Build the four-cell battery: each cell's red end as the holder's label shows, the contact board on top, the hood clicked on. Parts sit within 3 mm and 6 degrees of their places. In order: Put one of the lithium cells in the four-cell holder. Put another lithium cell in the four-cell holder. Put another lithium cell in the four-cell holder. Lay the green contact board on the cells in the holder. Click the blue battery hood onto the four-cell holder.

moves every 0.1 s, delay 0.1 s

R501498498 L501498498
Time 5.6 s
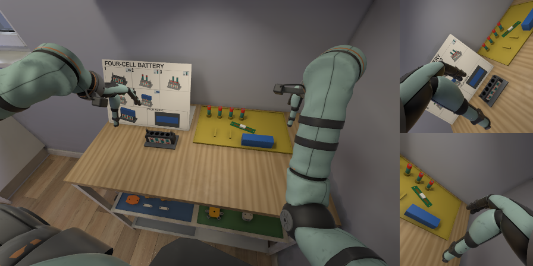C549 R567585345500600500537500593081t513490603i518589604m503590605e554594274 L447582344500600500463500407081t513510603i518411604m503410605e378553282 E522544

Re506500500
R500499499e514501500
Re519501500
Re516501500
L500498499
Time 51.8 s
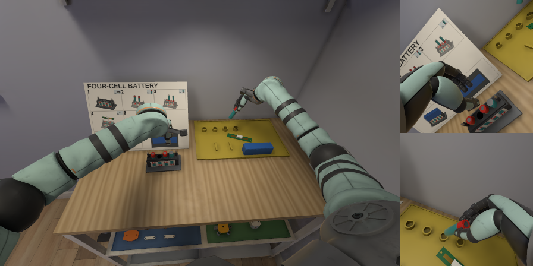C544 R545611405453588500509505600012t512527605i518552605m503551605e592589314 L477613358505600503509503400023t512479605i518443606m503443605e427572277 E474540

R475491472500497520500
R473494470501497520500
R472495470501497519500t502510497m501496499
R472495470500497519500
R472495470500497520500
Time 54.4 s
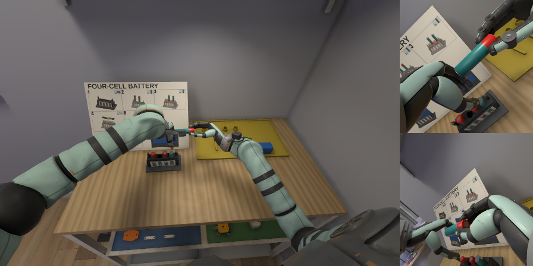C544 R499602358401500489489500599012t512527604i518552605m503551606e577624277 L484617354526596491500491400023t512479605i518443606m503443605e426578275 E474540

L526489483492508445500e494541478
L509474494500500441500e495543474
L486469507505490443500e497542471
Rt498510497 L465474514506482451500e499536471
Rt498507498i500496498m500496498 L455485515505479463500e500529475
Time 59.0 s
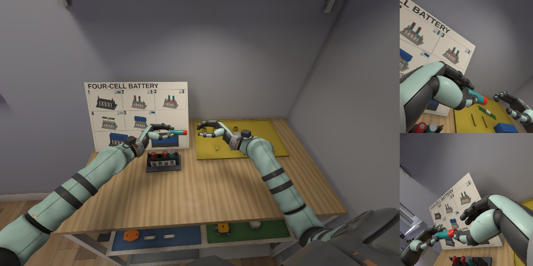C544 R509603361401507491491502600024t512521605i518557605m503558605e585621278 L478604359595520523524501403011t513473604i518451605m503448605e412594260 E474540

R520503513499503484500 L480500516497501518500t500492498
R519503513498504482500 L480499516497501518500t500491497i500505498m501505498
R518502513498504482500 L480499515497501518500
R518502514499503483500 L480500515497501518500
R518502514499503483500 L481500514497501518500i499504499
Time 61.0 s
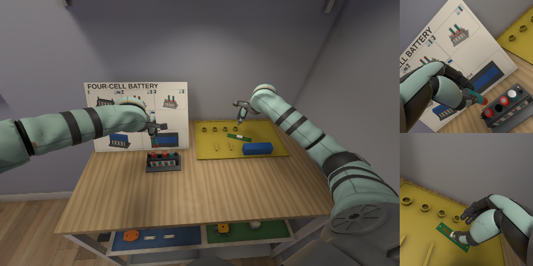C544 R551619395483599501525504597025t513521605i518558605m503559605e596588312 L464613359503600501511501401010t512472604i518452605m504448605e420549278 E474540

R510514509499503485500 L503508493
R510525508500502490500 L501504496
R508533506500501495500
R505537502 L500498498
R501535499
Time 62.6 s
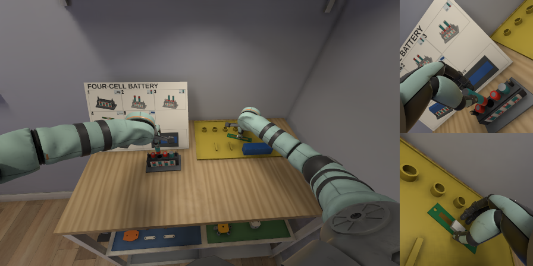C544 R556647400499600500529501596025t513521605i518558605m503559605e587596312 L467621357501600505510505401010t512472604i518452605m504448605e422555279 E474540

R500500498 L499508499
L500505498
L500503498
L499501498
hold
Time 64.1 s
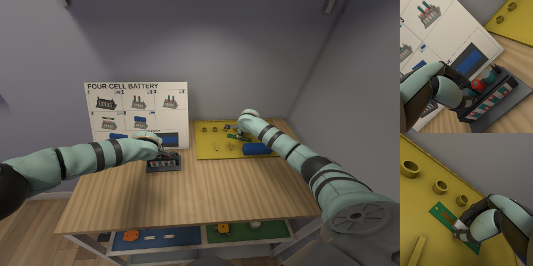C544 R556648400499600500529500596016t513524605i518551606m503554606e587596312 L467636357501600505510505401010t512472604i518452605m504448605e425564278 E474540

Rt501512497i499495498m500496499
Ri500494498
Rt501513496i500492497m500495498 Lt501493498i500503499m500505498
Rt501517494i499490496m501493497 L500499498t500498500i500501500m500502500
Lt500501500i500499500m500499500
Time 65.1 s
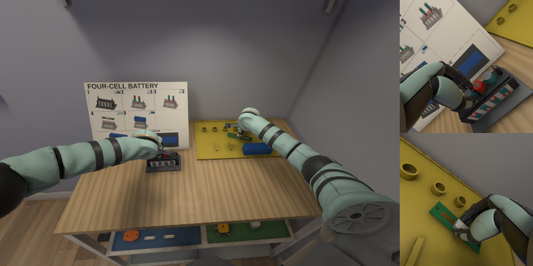C544 R556644400500600500528500596014t512526605i517551605m504554606e588595312 L467632357501600506510505401017t512476604i518448605m503444606e423561278 E474540

R492459495500496500500 L493458496m500499500
R483458490500494500500 L483455494e482469495
R474460487500494500500 L473457491
R464470482500494500500e494495507 L467460489
R457481479500494500500 L464462489
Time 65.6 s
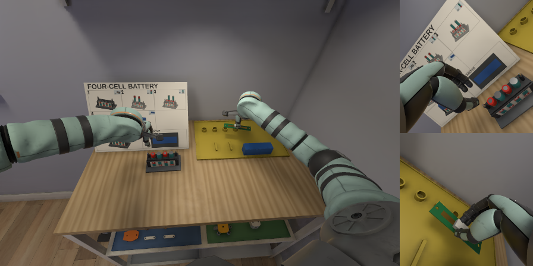C544 R545624395500600500518500598014t512526605i517550605m504554606e590590315 L456610354501600506510506401022t512478604i518444605m503443606e411545274 E474540

R454489478500494500500 L462463489
R454496477499495500500 L462464488
R454498477499495500500 L463464488
R454498477500495500500 L463464488
R454498477500495501500 L465467489
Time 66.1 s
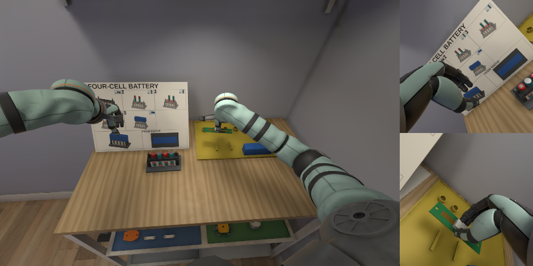C544 R520622383500600500508500600014t512526605i517550605m504554606e579595317 L436590348501600506510506401022t512478604i518443605m503443606e397534261 E474540

R454498476500495501500 L470470490
R454498477500495500500 L478477492
R454498477499495500500e468504505 L486485495
R454498477499495500500e467503504 L493492497
R455498478500495500500e466503502 L498497499
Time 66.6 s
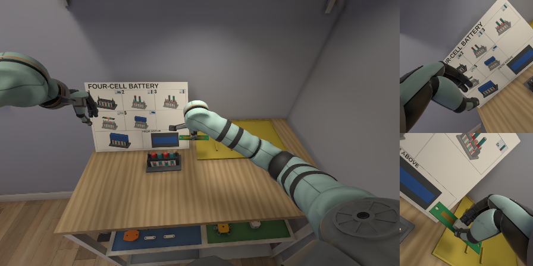C544 R495622370500600500499500600014t512526605i517550605m504554606e562599319 L426580345501600506510505401022t512478604i518443605m503443606e392530254 E474540

R455498478500495501500e465502500 L500498499
R456498477500495501500e465501499
R460500478500496500500e468500498
R467503482500496500500
R478507489
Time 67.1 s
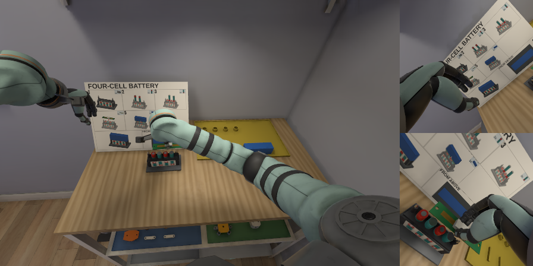C544 R472623359500600500490500600014t512526605i517550605m504554606e545599318 L426580345501600505510505401022t512478604i518443605m503443606e392529254 E474540

R490510494500499501500
R497506497
hold
hold
hold
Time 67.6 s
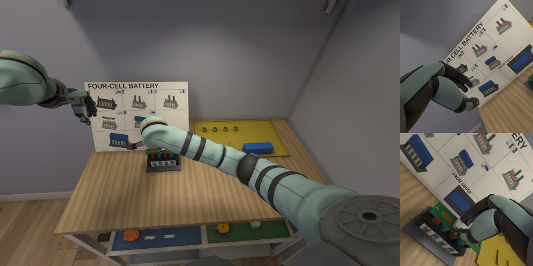C544 R469626358500600500489500599014t512526605i517550605m504554606e543600317 L426580345501600505510505401022t512478604i518443605m503443606e392529254 E474540

hold
hold
R502499500
L502499500
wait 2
R501498499
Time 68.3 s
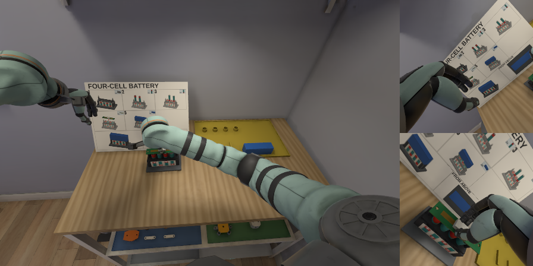C544 R469626358500600500489500599014t512526605i517550605m504554606e543600317 L426580346501600505510505401022t512478604i518443605m503443606e392530255 E474540

hold
R501500500501501500500
R500502501502502501500
R499503501502501502500
R500504500
R501504499
R500504499500501500500
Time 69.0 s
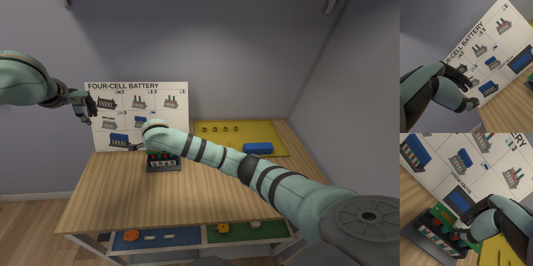C544 R469628359498600502491498600014t512526605i517550605m504554606e544601317 L426580346501600505510505401022t512478604i518443605m503443606e392530255 E474540

R500503499
R501503499
R501502499
hold
hold
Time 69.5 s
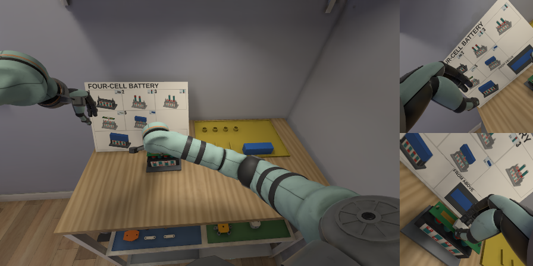C544 R469631359498600502492498600014t512526605i517550605m504554606e544601316 L426580346501600505510505401022t512478604i518443605m503443606e392530255 E474540

R501500499t501513496i500493498m500494498
Rt500505499i500498499m500498499
Rt500499500i500501500m500501500
R501498499t500498500i500501500m500502500
R501489499t500497500i500502500m500503500
R504479500t500497500i500502500m500503500
R516473502t500494500i500506500m500505500
R530472504t500490500i500512501m500510500e521496507
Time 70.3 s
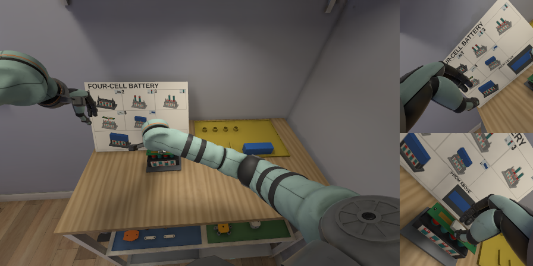C544 R471625359498600502492498600020t512523605i517553605m504557606e545601317 L426580346501600505510505401022t512478604i518443605m503443606e392530255 E474540

R543482506t500488500i500514501m500512500e534497505 Le501498501
R551493508499500499500i500511500m499508499
R554498508
R554500508
R554500508
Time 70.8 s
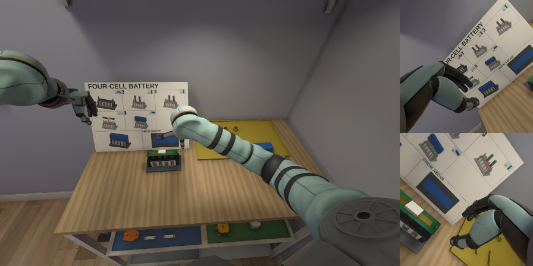C544 R495619363498600501491498600045t512511605i517568605m503568605e568600316 L426580346501600505510505401022t512478604i518443605m503443606e392529255 E474540

R554499508
R554499508
R553499508499500499500
R553499508
R553498508
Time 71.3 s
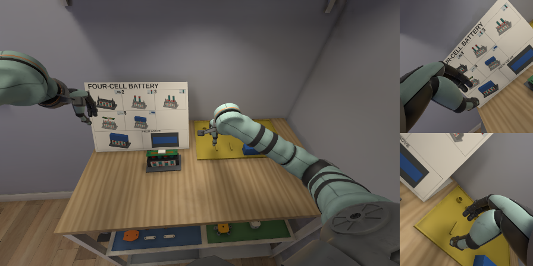C544 R525620369499600501491499600045t512510605i517568605m503568605e594595309 L426580346501600505510505401022t512478604i518443605m503443606e392529255 E474540

R553499508
R552499508
R552499507500500499500
R553499507
R552504507
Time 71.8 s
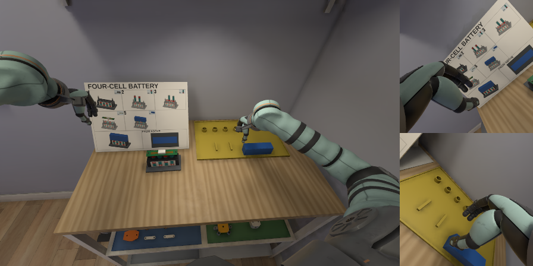C544 R554620374499600500491500600045t512510605i517568605m503568605e612586297 L426580346501600505510505401022t512478604i518443605m503443606e392529255 E474540

R548511507
R535522505
R520531502
R508528500500500499500
R502520499
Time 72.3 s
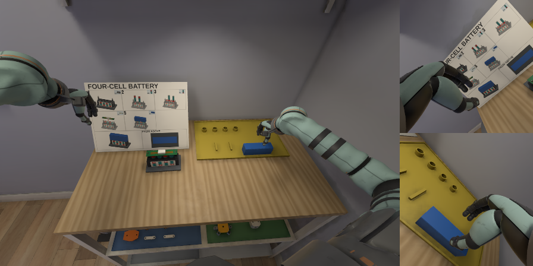C544 R574631377499600500491500600045t512510605i517568605m503568605e615589290 L426580346501600505510505401022t512478604i518443605m503443606e392529255 E474540

R500509499
hold
R499498498
hold
hold
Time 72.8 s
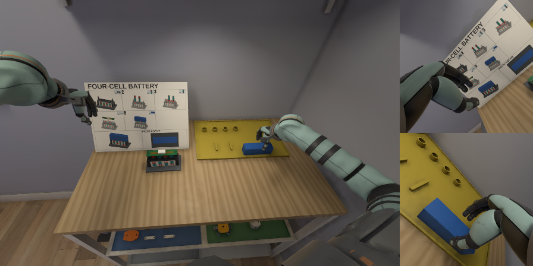C544 R574635377500600500491500600045t512510605i517568605m503568605e614590290 L426580346501600505510505401022t512478604i518443605m503443606e392529255 E474540

hold
R499498499
R498498499
hold
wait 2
R498506501500501500500
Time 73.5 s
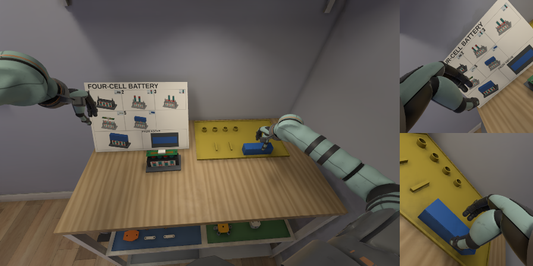C544 R573635377500600500491500600045t512510605i517568605m503568605e614590290 L426580346501600505510505401022t512478604i518443605m503443606e392529255 E474540

R496514503
R497516502
R499514499
R500507498
R500501498
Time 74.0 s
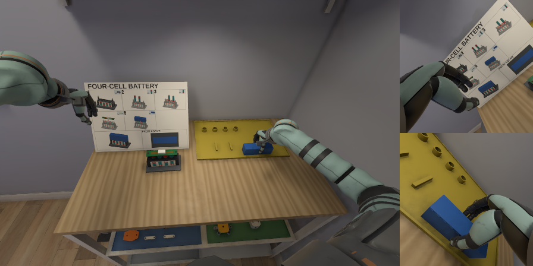C544 R573643378500600500492500600045t512510605i517568605m503568605e611594290 L426580346501600505510505401022t512478604i518443605m503443606e392529255 E474540

hold
hold
Rt500504499i500497500m500498500
Rt500507499i500495500m500496500
Rt500506500m500496500
Rt500505500i500495500m500496500
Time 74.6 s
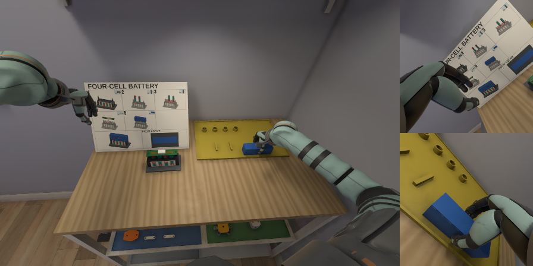C544 R573643378500600500492500600037t512515604i517564605m503565605e611595290 L426580346501600505510505401022t512478604i518443605m503443606e392529255 E474540

Ri500495500m500496500
Rt500499500i500495500m500496500
Ri500501500m500496500
Rt501504499i500498499m500499500
Rt502517497i500492498m500498499
Rt503526493i500484496m500495498
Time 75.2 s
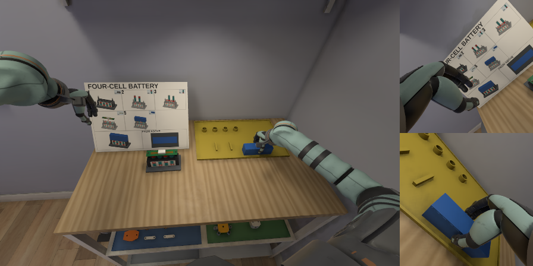C544 R573643378500600500492500600034t512515604i517562605m503562605e611595290 L426580346501600505510505401022t512478604i518443605m503443606e392529255 E474540

R500496499t502527492i500483496m500492498
R499488499i499482495m500491498
R498477499i499481495
R496465498
R490456497i500482495
